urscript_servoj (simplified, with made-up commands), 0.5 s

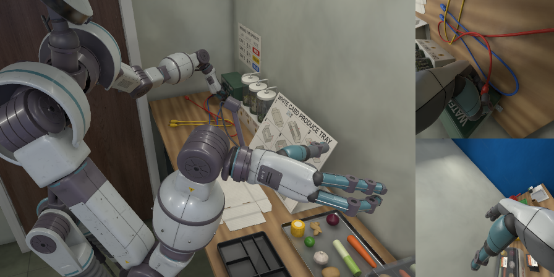R joints 40 9 21 135 5 -83 80, 662 -403 1326, 91 35 -20, 35 -93 -2, 119, tips 21 -14 152, 30 130 154, 6 130 155. L joints 20 54 30 49 68 -72 -154, 482 984 843, 54 54 -65, -18 82 54, 3, tips 30 -42 132, 27 -73 134, 9 -56 78. Torso joints 538. Base. Camera 444 -932 1730, -3 85 -53, 100 0 -6
right: servoj([0.6958, 0.1501, 0.3667, 2.3532, 0.0957, -1.4421, 1.3966])
right: rq_move(0)
right: set_thumb([0.021, -0.014, 0.152])
right: set_index([0.030, 0.130, 0.154])
right: set_middle([0.006, 0.130, 0.155])
left: servoj([0.3428, 0.9450, 0.5252, 0.8600, 1.1911, -1.2559, -2.6915])
left: rq_move(249)
left: set_thumb([0.030, -0.042, 0.132])
left: set_index([0.027, -0.073, 0.134])
left: set_middle([0.009, -0.056, 0.078])
set_torso([0.538])
set_base([0.000, 0.000, 0.0000])

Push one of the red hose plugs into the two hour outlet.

right: servoj([0.6920, 0.1491, 0.3666, 2.3479, 0.0956, -1.4368, 1.3958])
left: servoj([0.3400, 0.9454, 0.5259, 0.8603, 1.1936, -1.2520, -2.6940])
left: rq_move(255)
left: set_thumb([0.028, -0.064, 0.121])
left: set_index([0.032, -0.052, 0.121])
set_base([0.000, 0.000, -0.0029])
